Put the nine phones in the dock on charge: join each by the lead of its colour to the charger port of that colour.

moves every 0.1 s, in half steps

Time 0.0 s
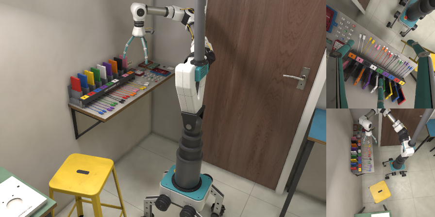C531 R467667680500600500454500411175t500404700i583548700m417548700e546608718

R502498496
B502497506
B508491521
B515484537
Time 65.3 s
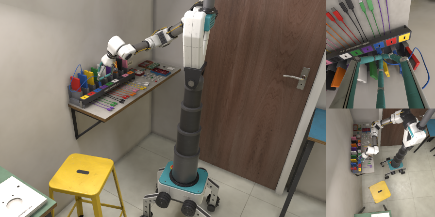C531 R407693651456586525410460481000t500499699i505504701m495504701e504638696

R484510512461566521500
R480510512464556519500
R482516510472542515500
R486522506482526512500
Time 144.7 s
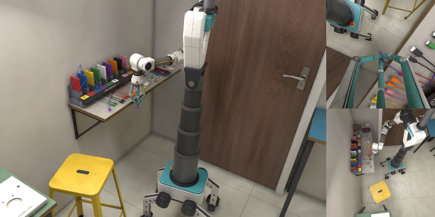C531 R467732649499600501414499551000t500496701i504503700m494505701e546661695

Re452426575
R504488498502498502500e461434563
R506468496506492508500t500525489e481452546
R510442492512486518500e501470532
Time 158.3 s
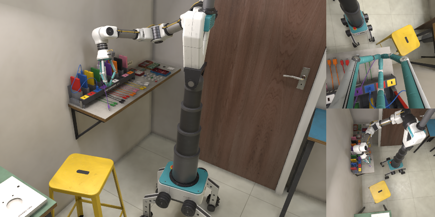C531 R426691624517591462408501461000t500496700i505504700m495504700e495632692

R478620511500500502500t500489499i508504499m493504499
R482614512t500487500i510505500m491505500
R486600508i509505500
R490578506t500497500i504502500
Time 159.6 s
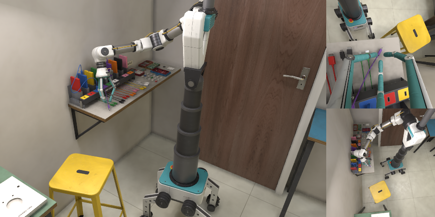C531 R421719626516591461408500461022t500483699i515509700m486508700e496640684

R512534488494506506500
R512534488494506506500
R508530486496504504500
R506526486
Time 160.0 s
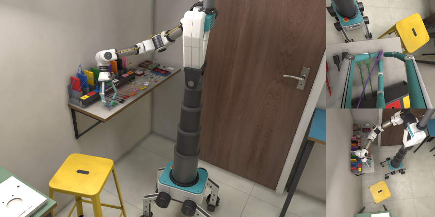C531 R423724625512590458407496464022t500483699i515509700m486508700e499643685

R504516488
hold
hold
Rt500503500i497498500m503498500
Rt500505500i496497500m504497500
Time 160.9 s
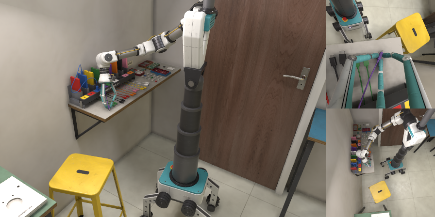C531 R423727624512590457407495465011t500487700i509506700m491506700e500644684

Rt500512496i488492494m513492494
Rt500520493i481488490m519488490
Rt500520492i482486490m518486490
Rt500521492m517485491
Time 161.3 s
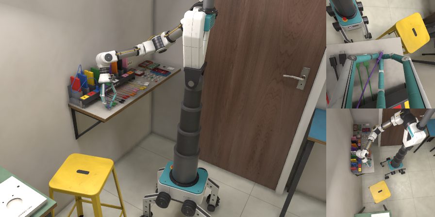C531 R423727624512590457407495465004t500489699i505505698m496505698e500644684

Rt500520492i484485491m516484491
Rt500519493
Rm515484491
hold
Ri485484492m515483491
R502488498502498502500t500526489i478479487m522478486
R502470498506496506500t500528488i477478486m523477485
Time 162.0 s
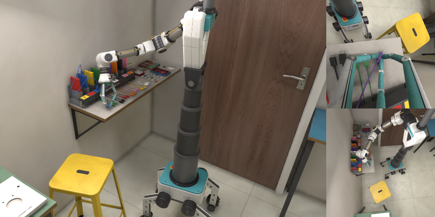C531 R423726624512590458407495464003t500489699i505504698m496504698e500644685

R504444502516492512500i477478485
R506420510528486521500t500527488
R511412524539480529500
R513414536549474537500
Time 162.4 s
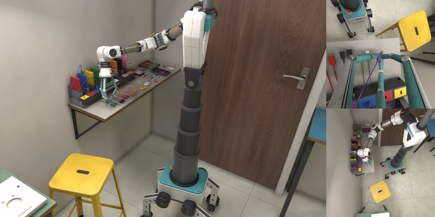C531 R423718626506594468409492459003t500489699i504504698m496504698e501640690

R517424548557470543500
R517432554559468545500t500528488i478478486m521477485
R515438556561468545500
R511442560561468545500
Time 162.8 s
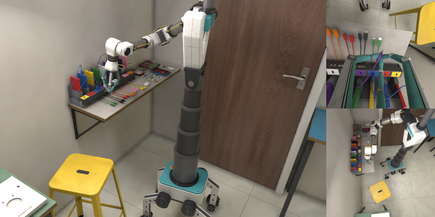C531 R424705636485599499421487440003t500488699i504504698m496504698e504635698

R500448566561468545500i479478487m521477486
R488454576559468545500
R468468581555470541500
R446484585549474537500i480478487m520476486e517476532
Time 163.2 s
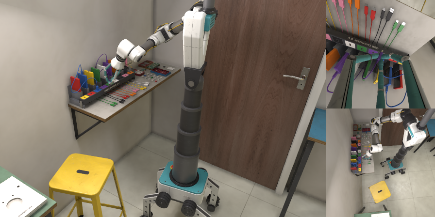C531 R421696652455584529439494421003t500488699i504504698m496503698e507632704

R438510577537480529500
R443540561528486521500
R461558539516492512500i481478487m519476486
R480562520
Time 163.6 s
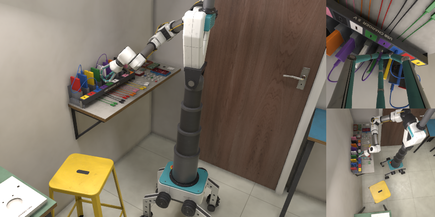C531 R410700665441571538447501415003t500488699i504503698m496503698e509631706

R492546508504498504500
R498528500t500529487i482478488m518476487
hold
hold
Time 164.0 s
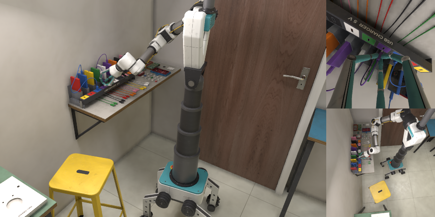C531 R409706666439569539447502415003t500488699i504503698m496503698e510634704

Ri483478488m517476487
hold
Rt500538482i478475485m522473484
R500504498498500502500t500542478i473472480m527471479
R500510498496500504500t500540480i472471480m528470479
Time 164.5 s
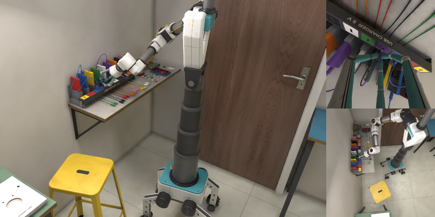C531 R409707666439569538447501415002t500488698i504503698m496503698e510634704

R500512498496500504500t500539481
R500510498
R500508498
R500506498
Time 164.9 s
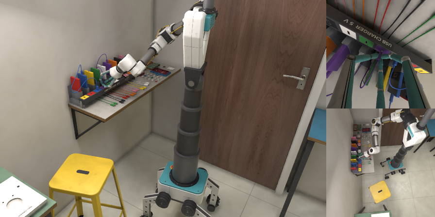C531 R408709666438569537447499415002t500488698i504503698m496503698e511635704

R502502496i474470480m527469479
R504502494
R504502496
R502504496
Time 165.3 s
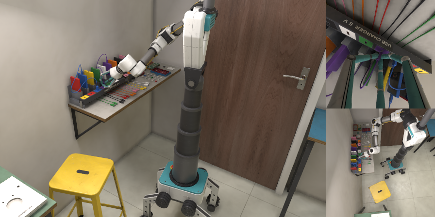C531 R409709666438569537447499415002t500488698i504503697m496502698e511636704

R502506498i475470481m526469480
R500508498
R502508498
Ri477470482m525469480
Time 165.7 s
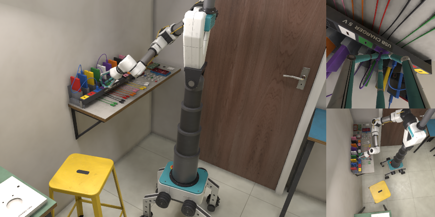C531 R409709666438569537447499415002t500488698i504502697m495502698e511636704

hold
hold
R502510498
R502514498
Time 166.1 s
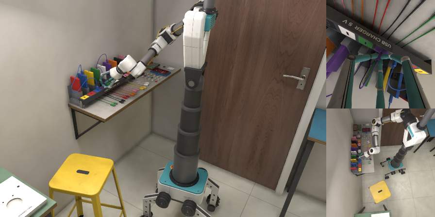C531 R409709666438569537447499415002t500487698i503502697m495502698e511636704

R502518498e500500500
R502522498
R502524498
R502526498
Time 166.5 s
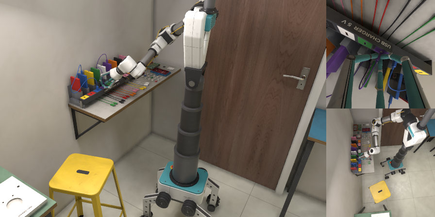C531 R408710666437568538447499415002t500487698i503502697m495501698e510636703

Rt500539482i462478474m541478473
hold
hold
hold
Ri464477475
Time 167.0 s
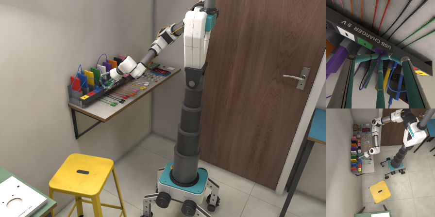C531 R408711666437568538447499415001t500488698i501503696m495503698e510636703

hold
R502522496
R502524496
R502526496
hold
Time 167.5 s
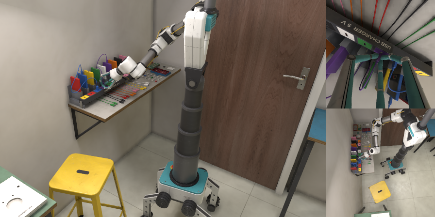C531 R408711666437568538447499415001t500488698i501503696m495503698e510636703

hold
hold
hold
R502508498
R502500498t500529488i472482483m532482482
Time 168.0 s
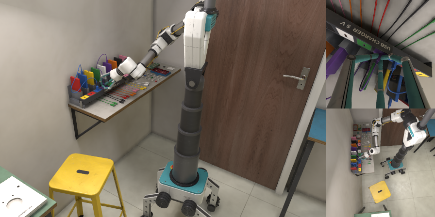C531 R409712666438568538447499415001t500488698i501503696m495503698e510637703

R502494498t500510496i490494495m511493495
R502490498t500499500i499500500m499500500
R502490496t500499500i500501500m499500500
Rt500499500i501500500m498500500
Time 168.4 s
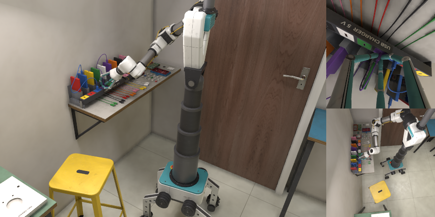C531 R409711665438569537447499415007t500485698i503505697m493504698e511636703

R502492498t500499500i501500500m499500500
Rt500498499i501500499m498500499
hold
Rt500499500
Rt500501500m499500500
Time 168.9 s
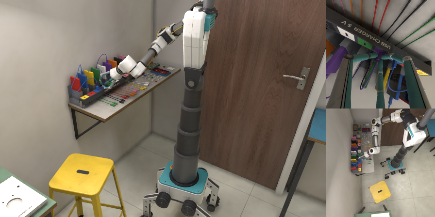C531 R409711666438569537447499415010t500483698i505505696m491505698e511636704

R502496496t500503500
R512482490t500503500
R524468483498502500500t500498502i506501503m498501502
R537458471492512496500t500501500i500497501m504498500
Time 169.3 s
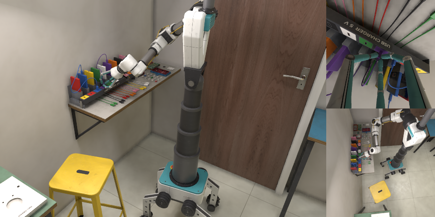C531 R411708664438569537447498415012t500484699i508505698m490506699e511636704

R541458461482524490500t500517494i481487492m522488491e490498494
R537470455468542481500t500531486i464479479m537479478e477506477
R531480451461554475500t500496502i507505502m494504502e471512467
R529488451455562473500t500494504i508506503m493506503e471518459
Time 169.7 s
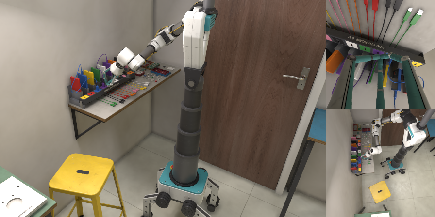C531 R417704658452580537431491428000t500493695i504501697m496501696e508636701

R529492453453564471500
R527494455451566471500
R527496457451566471500
R527502457451566471500
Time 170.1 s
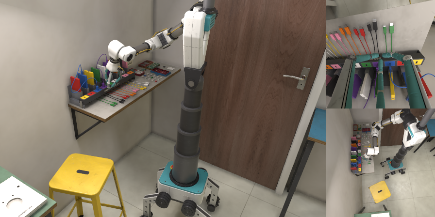C531 R423704650478594525408489462013t500487699i511506699m489506699e505640695

R525514461451564471500
R517538470459554475500
R506560480468542481500
R498568492480526488500
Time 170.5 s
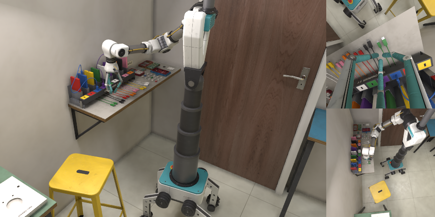C531 R428712643499600502400499499013t500487699i511506699m489506699e506645690

R492560498e504512490
R494538500
R498518500
hold
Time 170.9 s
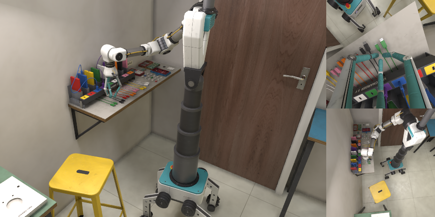C531 R427718643501600499400501502013t500487699i511506699m489506699e506647688

hold
hold
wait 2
R500516498502502502500
R502534500
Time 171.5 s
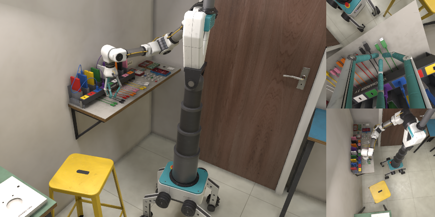C531 R426719643500600500400500502013t500487699i511506699m489506699e506647688

R502544498500504500500
R502542498
R502536498500502500500
R502530498
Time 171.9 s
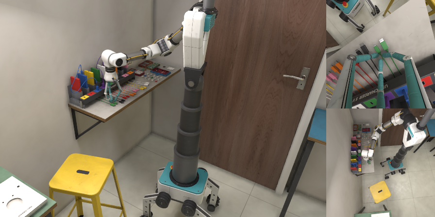C531 R427727643500600500400500504013t500487699i511506699m489506699e507649686

R502518498
hold
hold
R500504498t500502500i498499500m502499500
Rt500505500i496498500m504498500
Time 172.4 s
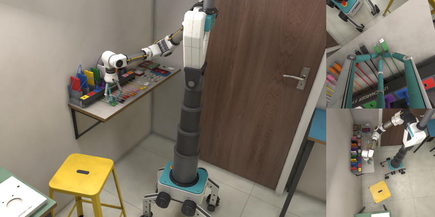C531 R427728643500600500400500504013t500487699i511506699m489506699e507650686

hold
Rt500505500i496498500m504498500
Rt500505500i496498500m504498500
hold
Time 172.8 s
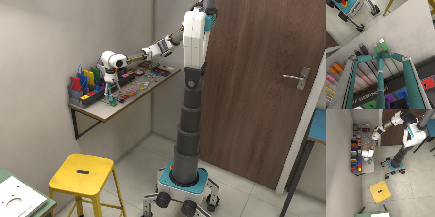C531 R427728643500600500400500504005t500491699i509504699m493504699e507650686

Rt500505500i495498500m504498500
Rt500505500m505497500
Rt500506500i494498500
Rt500507499i494497499m506497499
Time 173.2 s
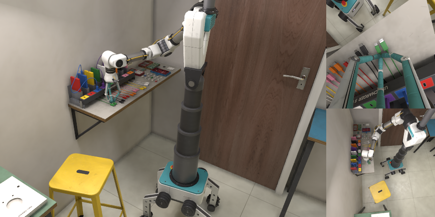C531 R427728643500600500400500504001t500495701i508504701m494503701e507650686

Rt500507499i493497499m507496499
Rt500505498i494497498m505497498
Rt500510496i489494495m510494495
Ri488494495m511494495
R504506498
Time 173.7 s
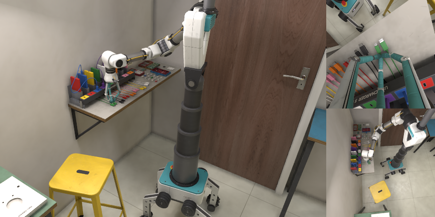C531 R426728643500600500400500504000t500496700i508504700m495503700e507650686

R508496496
R512486492
R516478490
R516470490t500508497i490494496m509494496
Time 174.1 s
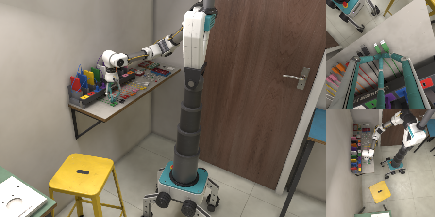C531 R428727643500600500400500504000t500496700i508504701m495504700e508650686

Ri490495497m508494497
R506486494
hold
hold
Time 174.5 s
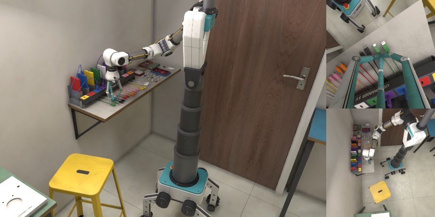C531 R429724642500600500400500504000t500496700i508504701m495504701e509650687

hold
R502498498
hold
hold
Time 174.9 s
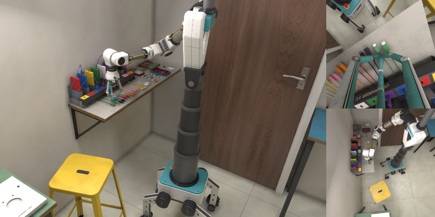C531 R429724642500600500400500504000t500496700i508504701m495504701e509650687

hold
hold
hold
hold
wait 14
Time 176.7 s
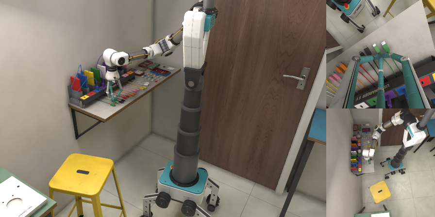C531 R429724642500600500400500504000t500496700i508504701m495504701e509650687

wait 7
R510494514500494500500
R521492533500490500500
R537488557500482500500
R548484575500476500500
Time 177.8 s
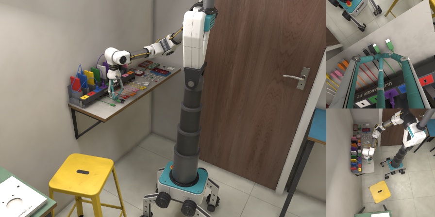C531 R432723647500600500400500499000t500496700i508504701m495504701e512649691

R554484587500472500500e558470579
R556488593500470500500e562464581
R554492595500470500500
R554496595500472500500
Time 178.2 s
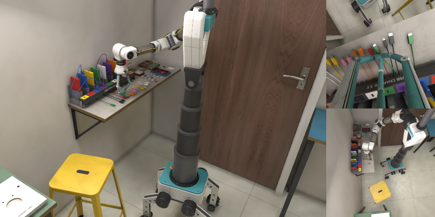C531 R441721662500600500402500482000t500496700i508504701m495504701e522644705

R556498591502474500500
R560500583502478502500
R567504554504494506500
R576510518504510510500
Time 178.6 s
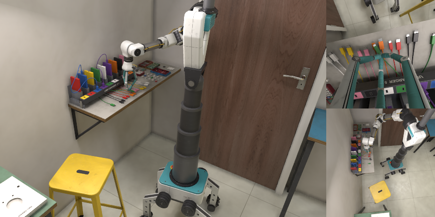C531 R451722677498600501405499470000t500496700i508504701m495504701e535639714

R576514480506526514500
R571516456506534516500
R563518445508536520500
R555520449509530526500
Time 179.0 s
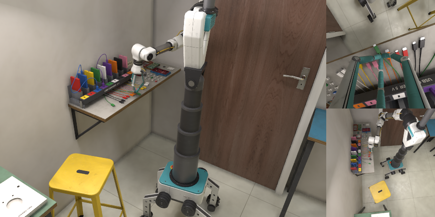C531 R462725672490599505401490486000t500496700i508504701m495504701e547642715

R551520455513524530500
R547522461515518532500
R545522465517514536500
R543526467519510540500
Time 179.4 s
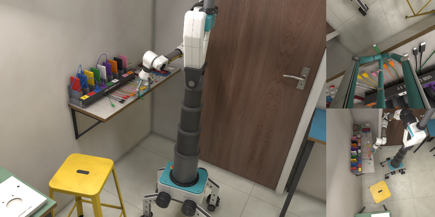C531 R469728666473595515404473497000t500496700i508504701m495504701e558647711

R541530471523508543500e569530470
R533532475523508545500e561530465
R520530480521504541500
R510530488517502534500
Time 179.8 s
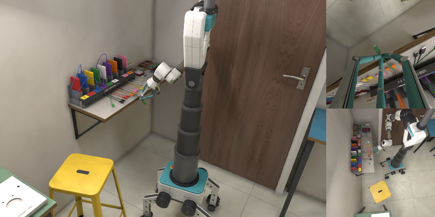C531 R473733663453583529413451497000t500496700i508504701m495504701e568653705

R502520494513500522500
hold
hold
hold
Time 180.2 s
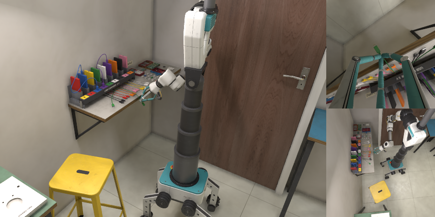C531 R473735663445576533418443494000t500496700i508504701m495504701e571655703

hold
hold
hold
hold
R500498500
hold
hold
hold
R500498498
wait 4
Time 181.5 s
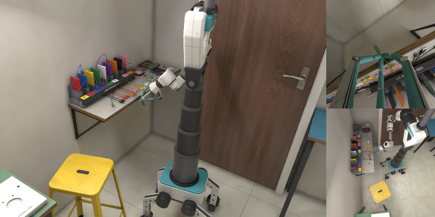C531 R473735663445576533418443494000t500496700i508504701m495504701e571655703

hold
hold
hold
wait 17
Rt500506498i491495496m507494497
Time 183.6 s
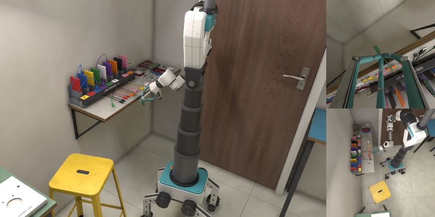C531 R473735663445576533418443494000t500496700i508504701m495504701e571655703

Rt500500499i496498497m502498498
Rt500493499i502502498m495502499
Rt500489499i506504498m491504499
Rt500489500m491505500
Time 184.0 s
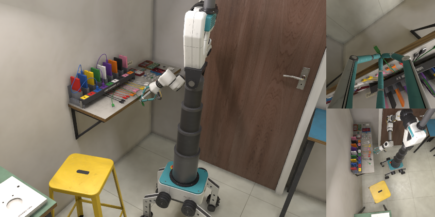C531 R473735663445576533418443494008t500490699i509506699m491505699e571655703

Rt500495500i504502500m495503500
hold
hold
hold
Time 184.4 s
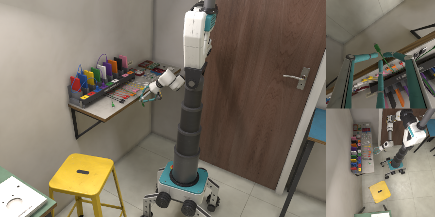C531 R473735663445576533418443494019t500484699i513508699m486508699e571655703

hold
hold
hold
hold
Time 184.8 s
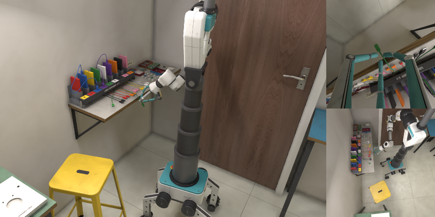C531 R473735663445576533418443494019t500484699i513508699m486508699e571655703

hold
R498500498492504494500t500501500m501499500
R496500496482510484500t500502499i498499499m503498499
R492502496473518473500t500506498i492496497m508495497
